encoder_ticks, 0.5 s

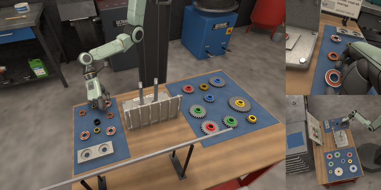R joints 33 10 82 39 -79 -42, 553 -122 9, -9 33 -94, 97 22 -1, 34, tips 20 20 134, 21 93 135, 8 52 90, -14 48 79. Torso joints 708. Base. Camera 1082 242 666, -68 -20 -70, -23 97 -6
2421,2158,2985,2489,1151,1568,34,20,20,134,21,93,135,8,52,90,-14,48,79,708,0,0,2048

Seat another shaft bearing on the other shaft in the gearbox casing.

2419,2157,2983,2489,1155,1567,27,22,25,129,22,88,131,8,53,89,-14,49,79,708,0,0,2048
